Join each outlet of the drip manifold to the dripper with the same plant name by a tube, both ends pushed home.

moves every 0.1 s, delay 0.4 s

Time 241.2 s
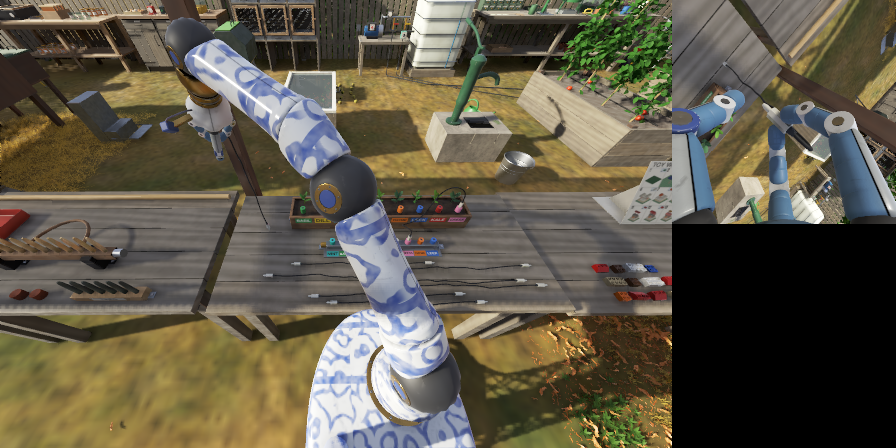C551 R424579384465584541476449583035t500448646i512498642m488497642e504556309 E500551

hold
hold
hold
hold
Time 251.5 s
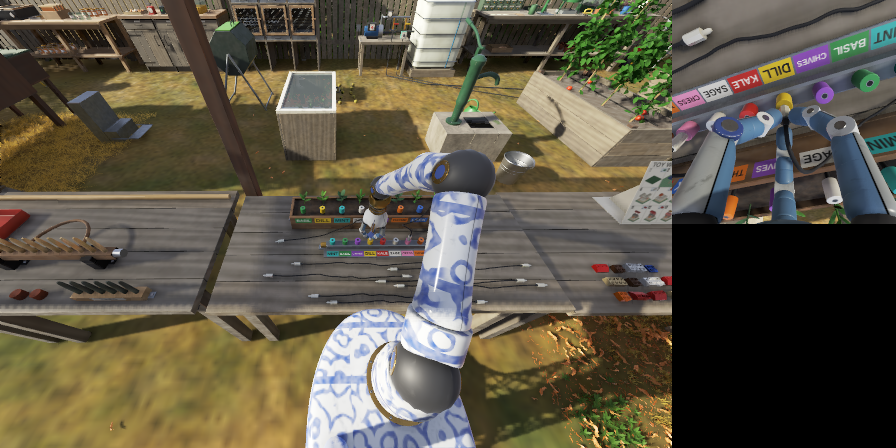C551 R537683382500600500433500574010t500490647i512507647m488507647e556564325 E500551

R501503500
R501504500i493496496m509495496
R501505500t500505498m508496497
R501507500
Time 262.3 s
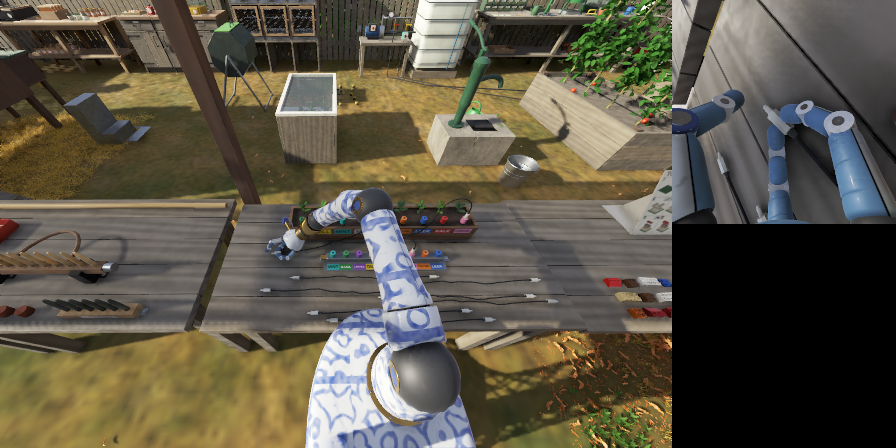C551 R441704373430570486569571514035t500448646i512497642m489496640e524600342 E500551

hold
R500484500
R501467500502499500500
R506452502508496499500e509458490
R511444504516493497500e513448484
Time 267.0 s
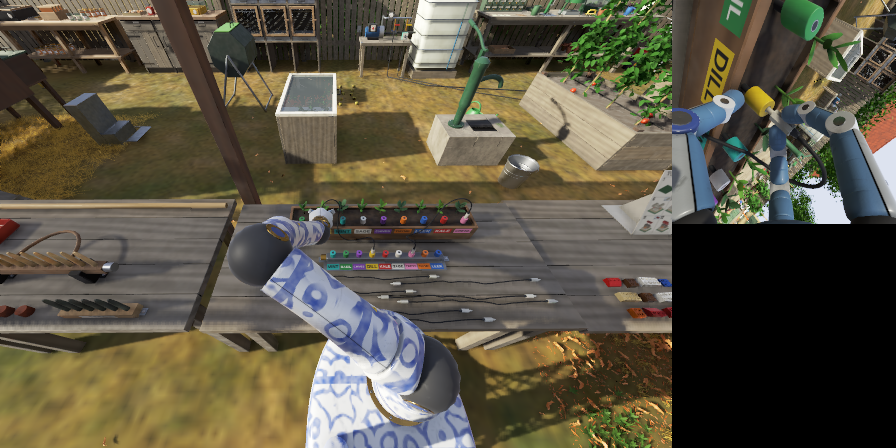C551 R488672399500560580502420560035t500447646i513499642m489499641e472576295 E500551

Rt500496501
Rt500495501
Rt500494501
Rt500493500
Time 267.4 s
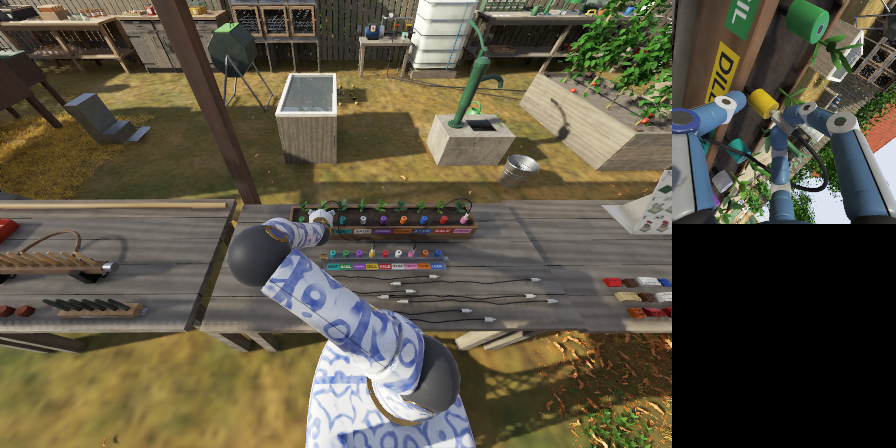C551 R488673399500560580502420560033t500449646i513500642m489500641e472576295 E500551

Rt500502500i500508503m498508504
R500502501499500500500t500508499i503509504m494510505
R500502501496500500500t500511500m495510505
R501501501488501501500t500512500i502505502
R501499500479503502500t500512500m498502501
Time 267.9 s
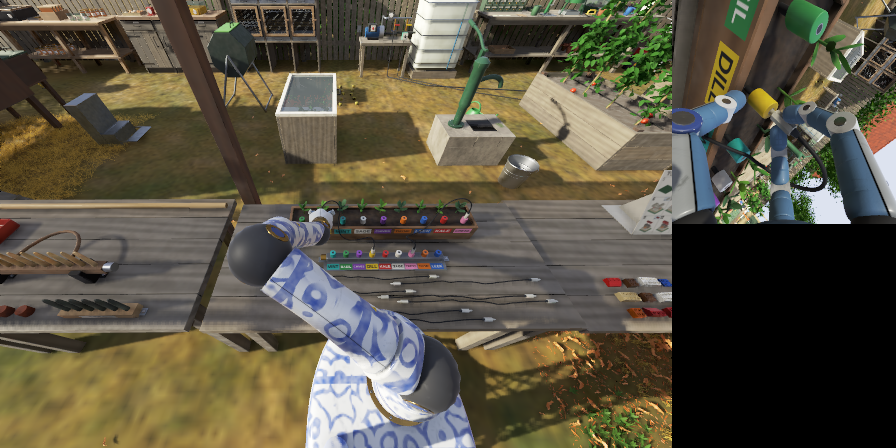C551 R488673399500560580502420560034t500449647i513500642m489499641e472576295 E500551

R502494500472503501500t500512500
R502488501467503501500t500510500i509505500m492505500
R502483504464503502500t500506500i508505500e578489547
R502483506462503503500e555514545
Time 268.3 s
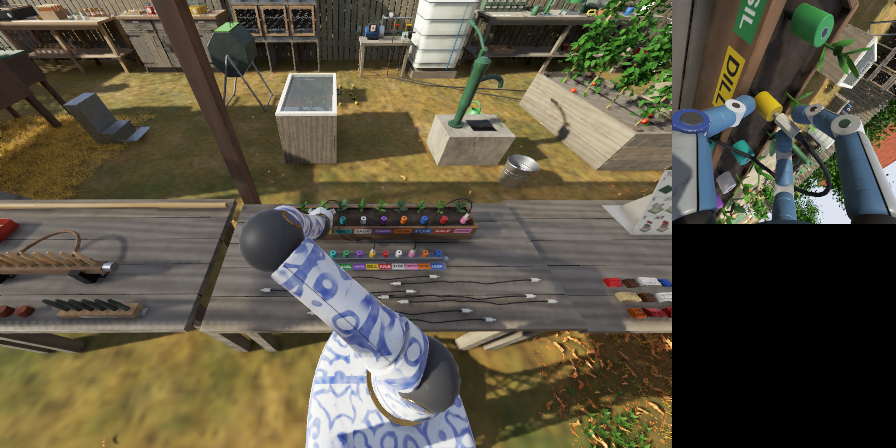C551 R488674398501570572503428570034t500461647i516509646m484509646e477571298 E500551

R500488505466503503500e532529540
R500492505474502503500
R500496503485501502500
hold
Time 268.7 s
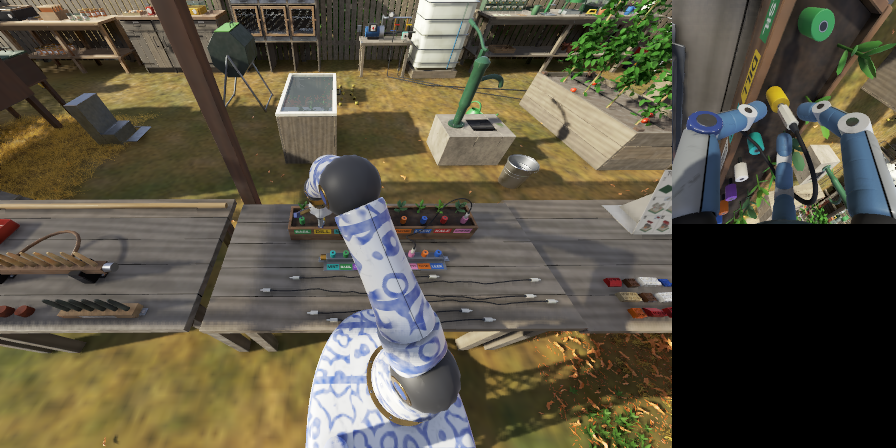C551 R489671398503592538508462592035t500471647i521512647m479512646e506560316 E500551

hold
R500500499
Rt500503500i498499500m501499500
R497499500t500505500i495497500m503497500
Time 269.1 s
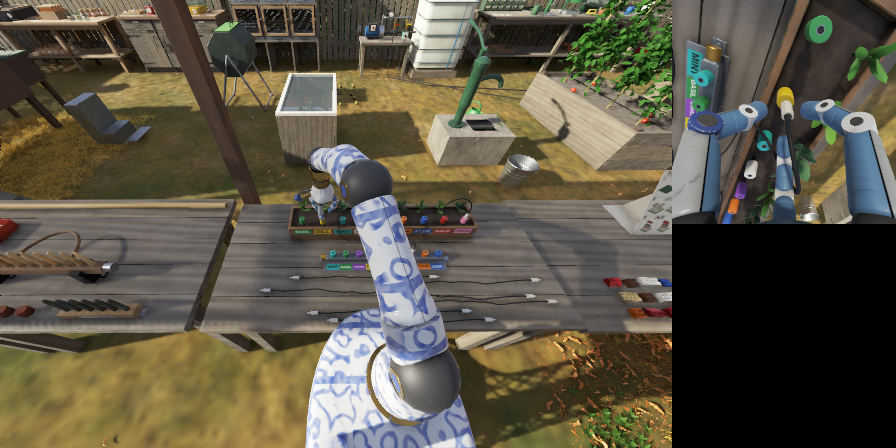C551 R489668398500600500512500599040t500472647i524514647m476514646e515571328 E500551

R495499501t500505500
R496500501t500505500i495497500m504498500
Rt500505500i495497500m504498500
R500501500t500505500i495497500m504498500
Rt500505500i495497500m504498500
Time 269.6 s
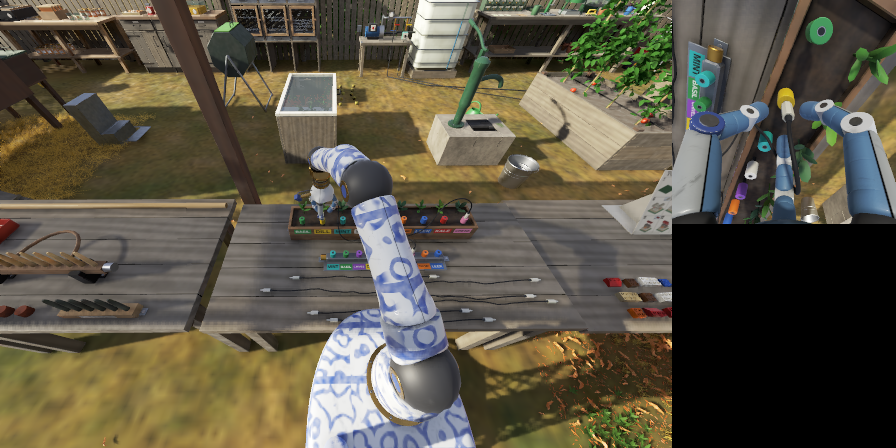C551 R488668398500600500512500599036t500474647i523513647m477514646e515571329 E500551

Rt500505500i495497500m504498500
Rt500505500i495497500m504498500
Rt500505500i495497500m504498500
R500500500t500505500i495497500m504498500
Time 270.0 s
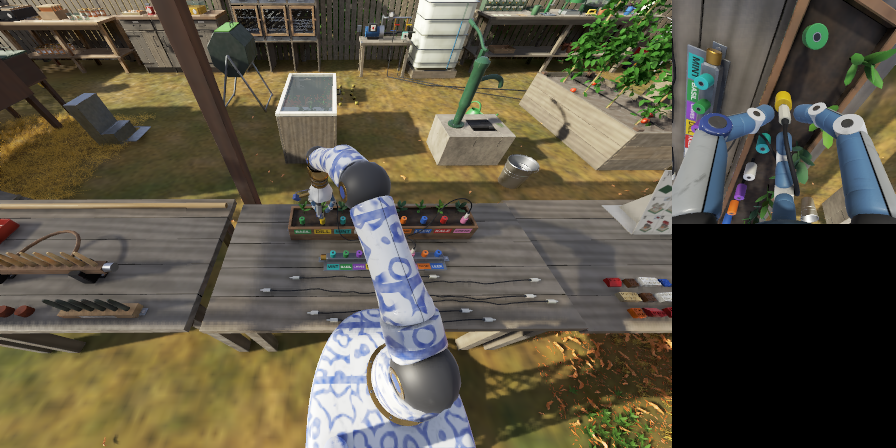C551 R487668399500600500512500599026t500480647i517510647m481511646e515572329 E500551

Rt500505500i495497499m504498500
Rt500505500i500500499m504498500
Rt500504498i494496497m504497498
R500501499t500507496i490494495m508495496
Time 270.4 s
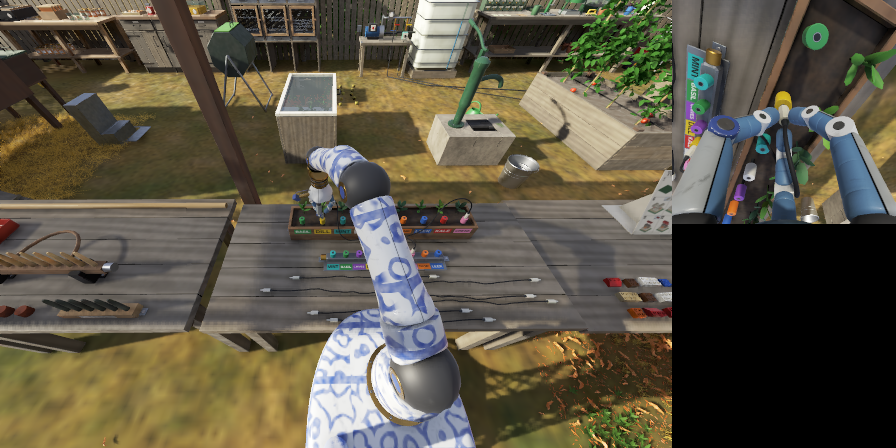C551 R487668399500600500512500599013t500487647i511507647m486509646e515572329 E500551

R500502499
R501503498
R501505499
R501507499
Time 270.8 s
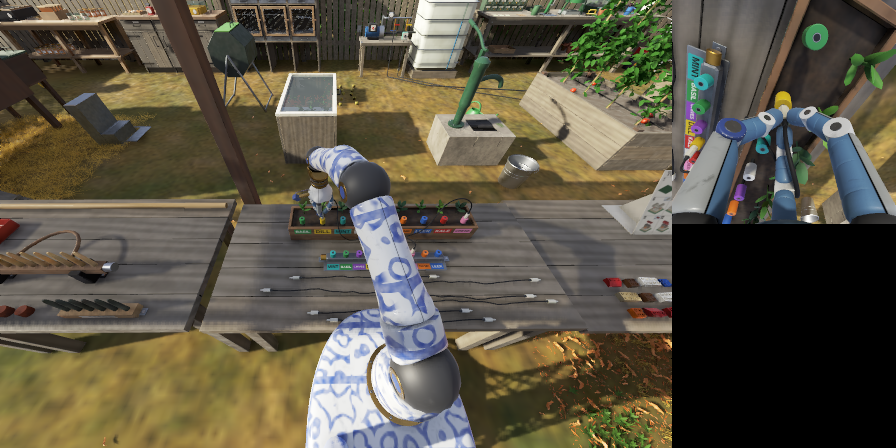C551 R487668399500600500512500599008t500490647i510506647m488508647e515572329 E500551

R501508499
R501510499
R500511500
R500513500
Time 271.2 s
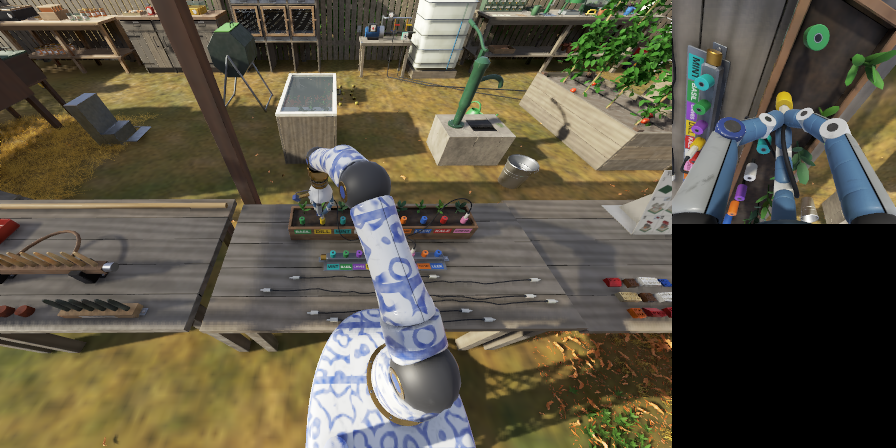C551 R487668399500600501512499599004t500492646i507504646m488506646e515572329 E500551

R501514500
R501514500
R501512499
hold
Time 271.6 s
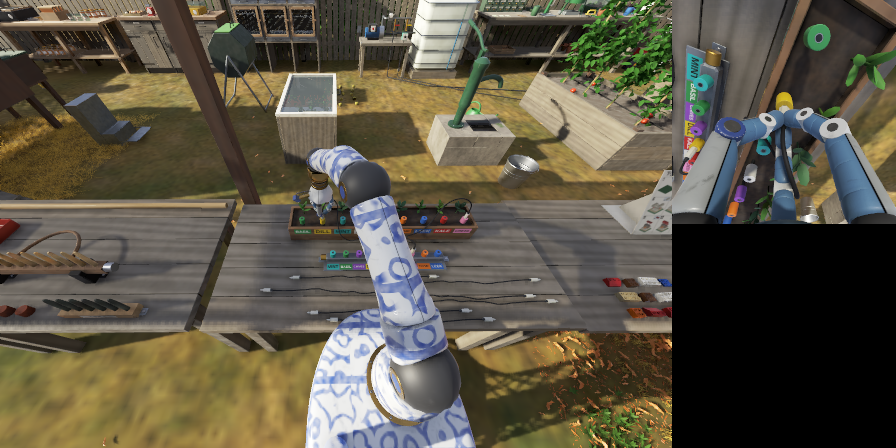C551 R487669399500600501512499599003t500492646i507503646m488506646e515572330 E500551

hold
R501509499t500504498i493497497m506497497
R501506499t500499500i498500499m503499499
R501504499t500494501i504503500m499501500
